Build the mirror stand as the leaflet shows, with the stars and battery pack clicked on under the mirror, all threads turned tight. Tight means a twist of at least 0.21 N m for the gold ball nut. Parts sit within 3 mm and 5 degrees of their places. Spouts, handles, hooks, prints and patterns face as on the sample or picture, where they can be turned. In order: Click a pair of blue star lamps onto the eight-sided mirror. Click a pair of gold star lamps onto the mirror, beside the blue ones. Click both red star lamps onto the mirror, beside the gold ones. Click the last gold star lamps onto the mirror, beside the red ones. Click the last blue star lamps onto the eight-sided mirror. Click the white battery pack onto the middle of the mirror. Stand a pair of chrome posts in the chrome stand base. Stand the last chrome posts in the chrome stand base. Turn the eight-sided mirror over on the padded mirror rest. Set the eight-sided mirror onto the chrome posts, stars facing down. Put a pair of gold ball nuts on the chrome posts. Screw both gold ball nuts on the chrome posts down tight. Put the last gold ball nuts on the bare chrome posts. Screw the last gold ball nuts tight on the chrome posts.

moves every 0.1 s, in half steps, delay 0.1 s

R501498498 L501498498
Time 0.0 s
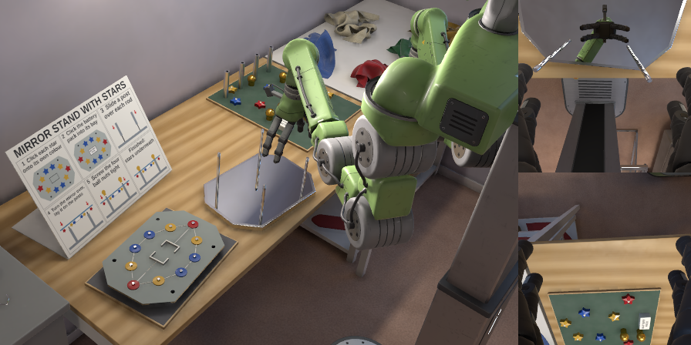C540 R626741629500600500437500423126t518426647i518574647m482574647r482426647e633706557 L539741572500600500563500578126t518574647i518426647m482426647r482574647e561696500

R501492496 L501492498
R501478496e500482500 L501480496e500482500
R501464496e500468500 L501466496e500468500
R501458498e499460502 L501458496e500460500
R499468498e500468500 L499466498e500464500
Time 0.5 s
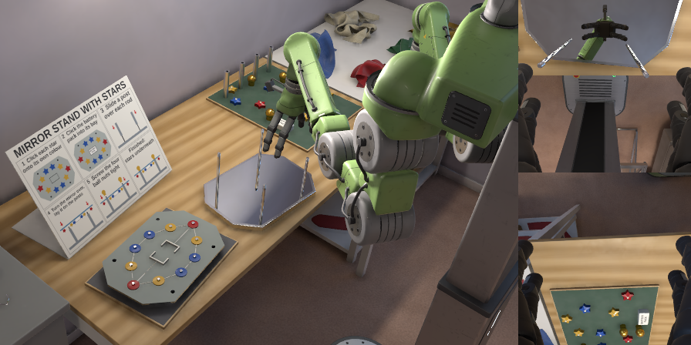C540 R626735629500600500437500423126t518426647i518574647m482574647r482426647e633702557 L539736572500600500563500578126t518574647i518426647m482426647r482574647e561692500

R499482498e500482500 L499482498e500480500
hold
R501498498
hold
hold
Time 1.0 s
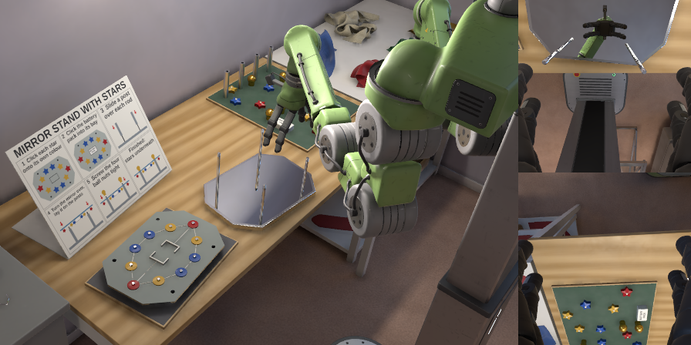C540 R626733629500600500437500423126t518426647i518574647m482574647r482426647e633697557 L539732572500600500563500578126t518574647i518426647m482426647r482574647e561688500

R485504496t500502500i500499500m500499500r500501500 L495504496500492500500t500498500i500502500m500502500r500498500
R466514495502502501500t500507500i500493500m500493500r500507500 L484510499501482498500t500493500i500507500m500507500r500493500
R439528489503504503500t500512500i500488500m500488500r500512500 L466520503501466496500t500488500i500512500m500512500r500488500
R415540484503504503500t500511500i500489500m500489500r500511500e486536490 L453532505499450496500t500489500i500511500m500511500r500489500e488510507
R403550475503506503500t500509499i500490499m500490499r500510499 L442540506500438494500t500491500i500511500m500511500r500489500
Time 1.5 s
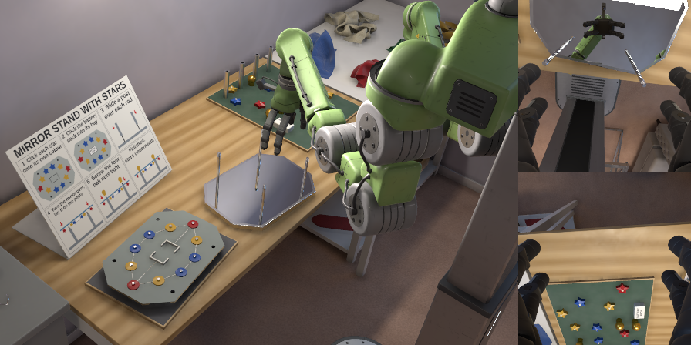C540 R617737628499600501435500424113t518435647i518564647m482564647r482436647e631701557 L534736573502600500548499588114t518565647i518435647m482435647r482565647e559689502

R404552466503506505500t500506500i500489500m500489500r500511500e491524473 L436542507500432494500t500494500i500511500m500511500r500489500
R409552455505506505500t500505500i500489500m500489500r500511500 L434542506502430494500t500495500i500511500m500511500r500489500
R414552444505506505500t500505500i500488500m500488500r500512500 L434542506501430496500t500495500i500511500m500511500r500489500
R421552434505506505500t500506500i500489500m500489500r500511500 L441540504499434496500t500494500i500511500m500511500r500489500
R427552427504506507500t500508500i500489500m500489500r500511500 L449534504501442496500t500492500i500511500m500511500r500489500
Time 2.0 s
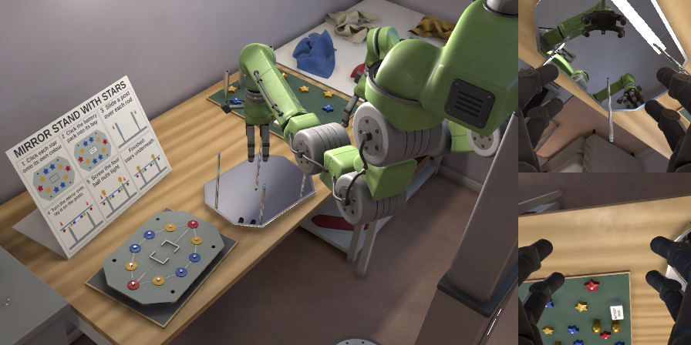C540 R592752617497600504431501427086t518446647i518548647m482548647r482452647e629710550 L517748575508600502486499599088t518555647i518451647m482451647r482549647e550694506

R435552421502506507500t500508500i500488500m500488500r500512500 L462526504501458496500t500491500i500512500m500512500r500488500
R446546420503504505500t500509500i500488500m500488500r500512500e522522465 L477514502501474498500t500491500i500512500m500512500r500488500
R462534435501504502500t500509500i500488500m500488500r500512500 L490506499t500491500i500512500m500512500r500488500
R479522457501502502500t500509500i500489500m500489500r500512500 Lt500492500i500512500m500512500r500488500
R491510479t500511500i500495500m500495500r500505500 Lt500490500i500506500m500506500r500495500e501512498
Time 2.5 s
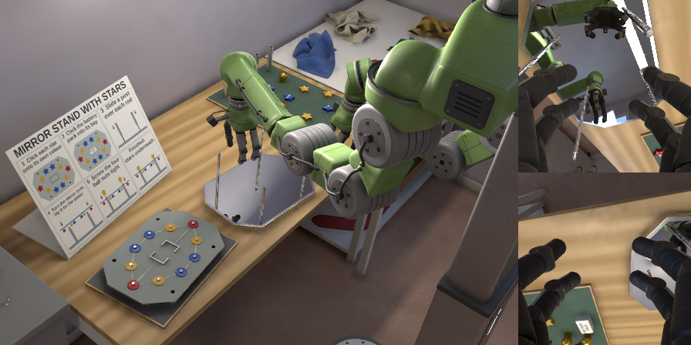C540 R577764598494599508428501431054t518460647i518530647m482530647r482470647e634719540 L510753576509599504460500592054t518540647i518470647m482470647r482530647e544697508

R500502492499500502500t500512500i500495500m500495500r500505500 Lt500488500i500505500m500505500r500495500
Rt500512500 Lt500488500
R500498500t500511497i500480494m500480494r500519494 Lt500489497i500519494m500519494r500481494
Rt500502500i500499500m500499500r500501500 Lt500498500i500501500m500501500r500499500
Rt500501500 Lt500499500
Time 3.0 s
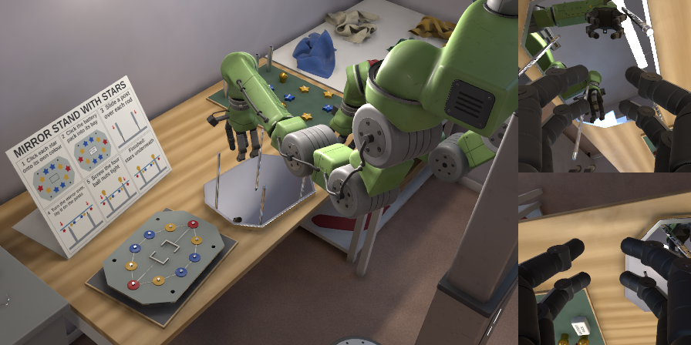C540 R577764597493599508428500431024t518476645i518516644m482516644r482483644e635719539 L510753576509599504460500592025t518524645i518483644m482483644r482517644e544698508

L501498496
R503498497 L502496494
hold
hold
hold
B502499499
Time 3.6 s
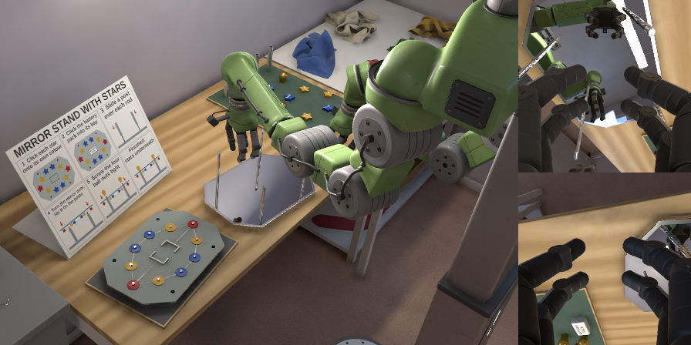C540 R577764597493599508428500431033t518475646i518525647m482525647r482475647e635719539 L510753576509599504460500592034t518525646i518475647m482475647r482525647e544698508

B507497497
B515493493
B524489488
B532485485
L500504508 B538482482
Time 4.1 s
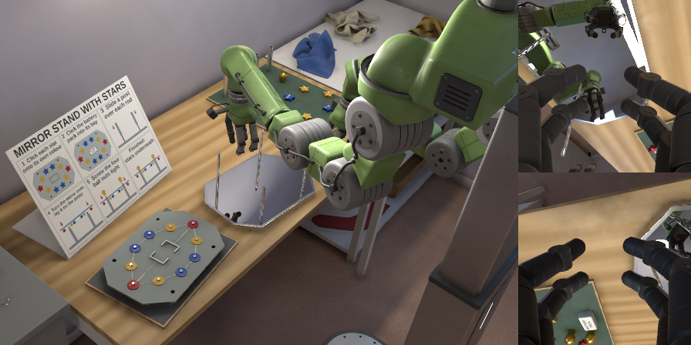C540 R576764607493599508426501433033t518475646i518525647m482525647r482475647e632719548 L508752588509599504463500593034t518525646i518475647m482475647r482525647e540698520

R499502504 B544479479
B549476476
B552474475
B554473474
B555473473
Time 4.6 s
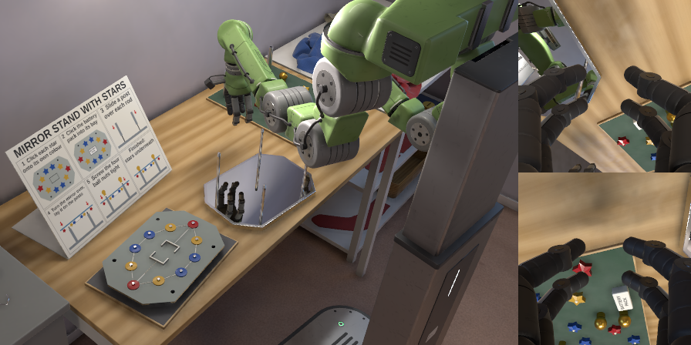C540 R575764634494599508421500439033t518475646i518525647m482525647r482475647e627719568 L506753621510599503470500595034t518525646i518475647m482475647r482525647e533698546

B556473473
B555473473
B553474475
B549477476
B544479478
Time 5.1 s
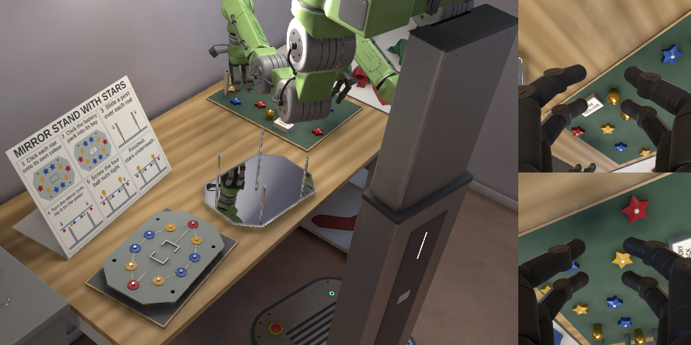C540 R577764671495599509415500448033t518475646i518525647m482525647r482475647e621719602 L507753665510599502481500598034t518525646i518475647m482475647r482525647e526698591

B538481481
B532484485
B525488488
B518492491
B510496495
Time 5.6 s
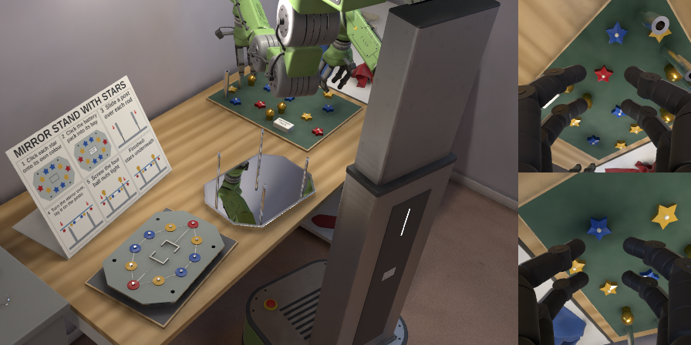C540 R580764689495599509412500453033t518475646i518525647m482525647r482475647e620719617 L509753687510600501486500599034t518525646i518475647m482475647r482525647e524698612

hold
hold
hold
hold
hold
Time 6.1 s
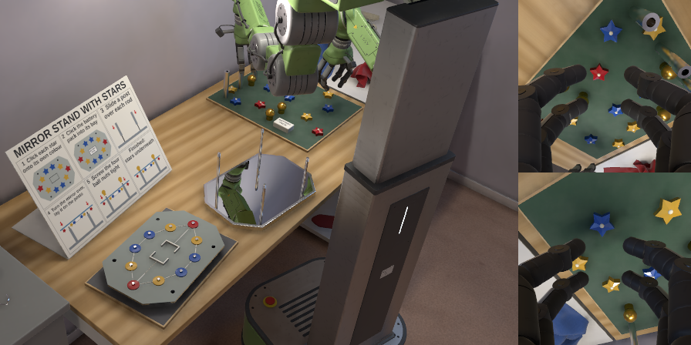C540 R580764689495599509412500453033t518475646i518525647m482525647r482475647e620719618 L509752687510599501486500599034t518525646i518475647m482475647r482525647e524698613

hold
hold
hold
hold
R499508496 L499512496
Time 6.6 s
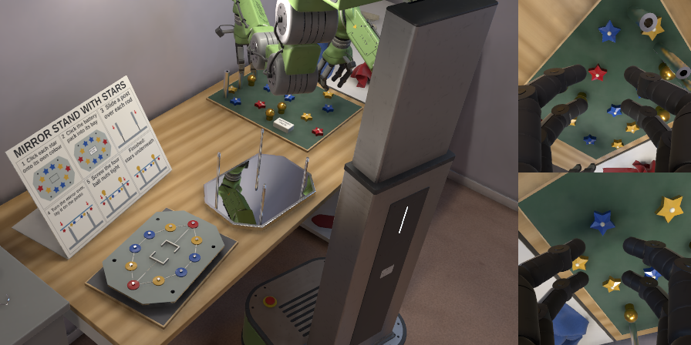C540 R579764690495599509412500453033t518475646i518525647m482525647r482475647e620719619 L509753688510599501486500599034t518525646i518475647m482475647r482525647e524698613

R499522496 L499532496
R499528498 L499558496
R499524498 L499574496
R501514496 L499564496502498501500
L499542496
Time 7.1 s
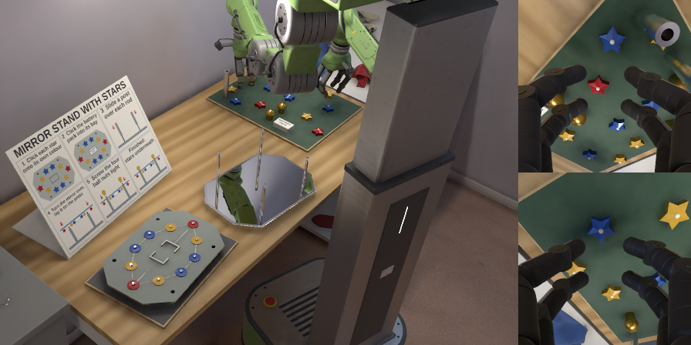C540 R579770690496599509412500453033t518475646i518525647m482525647r482475647e620721618 L509766687510599501486501599034t518525646i518475647m482475647r482525647e524703613

L499518496
hold
L501498498
hold
R500500500 L501502498
R499510502 L500510500
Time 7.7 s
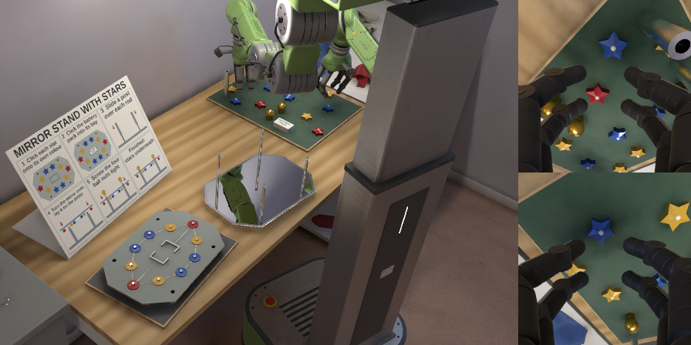C540 R579770689495599509412500453033t518475646i518525647m482525647r482475647e620721618 L509770687510600502486500599034t518525646i518475647m482475647r482525647e524705612

R501522502 L499522504
R501538504499500502500 L500538508500502500500
R502550507 L499548510
R500550506500500500500 L500548508500502500500
R501542502 L501544502
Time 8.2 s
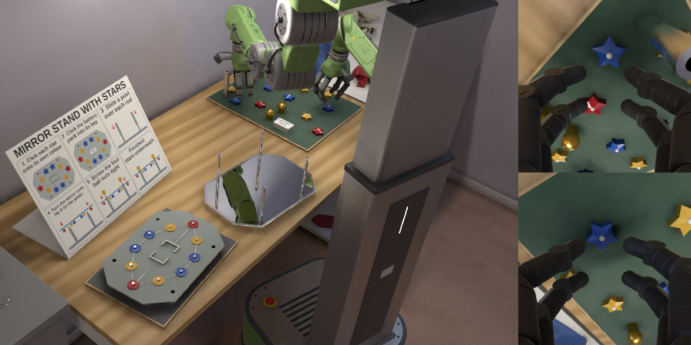C540 R579778691495599509412499453033t518475646i518525647m482525647r482475647e620723618 L509778689510600501487500599034t518525646i518475647m482475647r482525647e523706615

R501534498 L501534498
R501524498 L501524496
R501512498 L501510498
L501502498
hold
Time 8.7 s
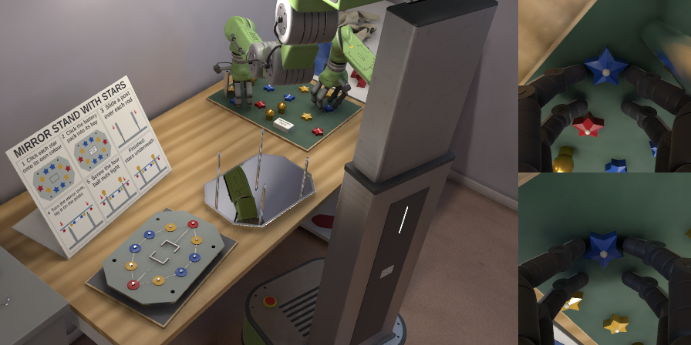C540 R579786691495600509412500453033t518475646i518525647m482525647r482475647e620725618 L509786690510600501487500599034t518525646i518475647m482475647r482525647e523707616

Rt500502501i500497500m500497500r500503500 Lt500498500i500503500m500503500r500497500
R501500498t500507501i500491500m500491500r500509500 L501500498t500492500i500509500m500509500r500491500
Rt500512500i500487500m500488500r500512500 Lt500488500i500513500m500513500r500487500
Rt500504499i500494499m500495499r500505499 Lt500494500i500507499m500505499r500495499
Rt500516494i500478491m500479491r500521491 Lt500492497i500515495m500513495r500487495
R501502498t500525487i500463479m500467480r500533480 L500502500t500482491i500530485m500526486r500474486
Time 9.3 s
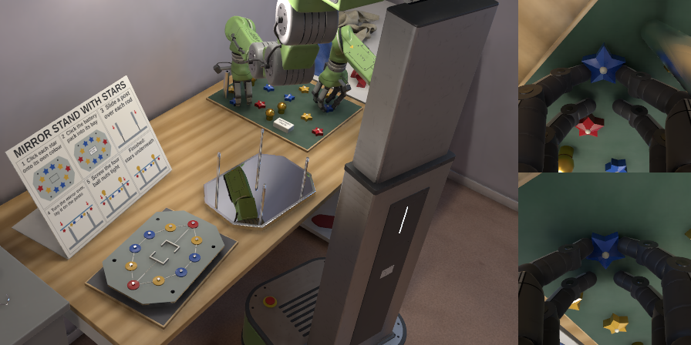C540 R579786691495599509412500453020t518483647i518519648m482516647r482485647e620725618 L509786689510600501487500599020t518516647i518480648m482485647r482515647e523707616

Rt500524488i500466482m500470483r500529483 Lt500472484i500542474m500538476r500462476
Rt500517492i500476489m500488494r500512494 Lt500471484i500542474
Rt500513494i500481492m500492497r500508497 Lt500471484
Lt500477488i500535481m500523486r500477486
Lt500483493i500527488m500515493r500485493
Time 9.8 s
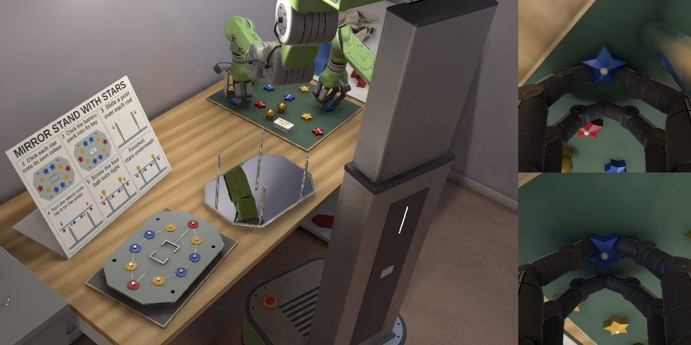C540 R580786691495599509412500453016t518484646i518516646m482506642r482494642e620725618 L509786690510600501487500599016t518515645i518483646m482495642r482505642e523707617

Lt500487495i500521492m500509496r500491496
hold
R501496498 L501496498
R501484498 L501484498
R496466499 L501464498
R480446496 L501440498
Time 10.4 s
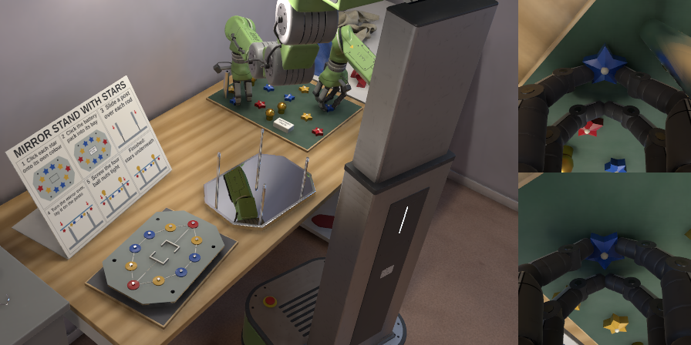C540 R580785691495599509412500453016t518484646i518516646m482506642r482494642e620725618 L509785690510600501487500599017t518516646i518483646m482495643r482506643e523707616

R457434492 L499422496
R424446489500498500500 L499412496t500483492i500525489m500514493r500486493
R398464486t500517492i500476489m500487493r500513493 L499410496t500480490i500529486m500518490r500482490
R386474484500496500500t500516493i500478490m500488494r500512494 L491414487t500477488i500533482m500522487r500478487
R382476485t500517493i500476490m500487494r500513494 L482424470498498499500t500474486i500537479m500525484r500475484
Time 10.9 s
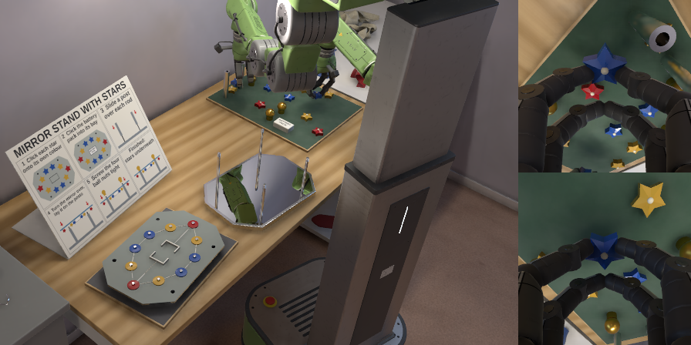C540 R565772689495599509412500452016t518484646i518516646m482506642r482494642e615722624 L509765689510600502487499599017t518516646i518483646m482495642r482506642e524703614

R382476483499498502500t500520491i500472486m500483491r500517491 L464448438498496499500t500472485i500540476m500528481r500472481
R385476482499498502500t500523489i500468483m500480488r500520488 L448470411498494499500t500471484i500542474m500530480r500470480
R385476482499496502500t500525487i500464480m500476485r500524485 L440488396498492499500
R384474484t500528485i500461476m500473482r500527482 L437496393498492499500
R386476484499496502500t500529484i500459475m500472481r500528481 L437502393498492499500
